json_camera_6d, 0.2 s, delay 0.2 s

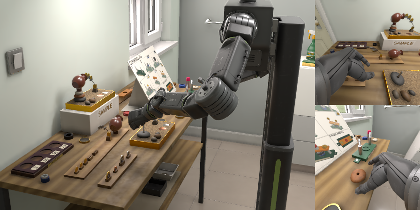R 200 -25 2135, -63 67 39, 23 -32 92, 53, tips 12 -5 104, 12 84 105, 5 37 62, -9 34 55, -18 33 50. L -76 71 1533, -2 51 86, 100 0 2, 10, tips 13 -23 104, 13 -55 105, 6 -37 62, -8 -34 55, -18 -33 50. Base. Camera 721, 0 -94 -34
{"right": {"position": [0.200, -0.025, 2.135], "rotation": [-0.743, -0.668, -0.049, 0.231, -0.324, 0.918], "gripper": 0.053, "thumb": [0.012, -0.005, 0.104], "index": [0.012, 0.084, 0.105], "middle": [0.005, 0.037, 0.062], "ring": [-0.009, 0.034, 0.055], "little": [-0.018, 0.033, 0.050]}, "left": {"position": [-0.076, 0.071, 1.533], "rotation": [-0.016, -0.863, 0.505, 1.000, -0.005, 0.023], "gripper": 0.010, "thumb": [0.013, -0.023, 0.104], "index": [0.013, -0.055, 0.105], "middle": [0.006, -0.037, 0.062], "ring": [-0.008, -0.034, 0.055], "little": [-0.018, -0.033, 0.050]}, "base": [0.000, 0.000, 0.000]}

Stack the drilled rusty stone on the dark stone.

{"right": {"position": [0.183, -0.014, 2.144], "rotation": [-0.760, -0.634, -0.143, 0.100, -0.331, 0.938], "gripper": 0.035, "thumb": [0.013, 0.008, 0.104], "index": [0.012, 0.073, 0.106], "middle": [0.005, 0.037, 0.063], "ring": [-0.009, 0.034, 0.055], "little": [-0.018, 0.033, 0.050]}, "left": {"position": [-0.076, 0.071, 1.533], "rotation": [-0.016, -0.863, 0.505, 1.000, -0.005, 0.023], "gripper": 0.010, "thumb": [0.012, -0.023, 0.104], "index": [0.013, -0.055, 0.105], "middle": [0.006, -0.037, 0.062], "ring": [-0.008, -0.034, 0.055], "little": [-0.017, -0.033, 0.050]}, "base": [0.000, 0.000, 0.000]}
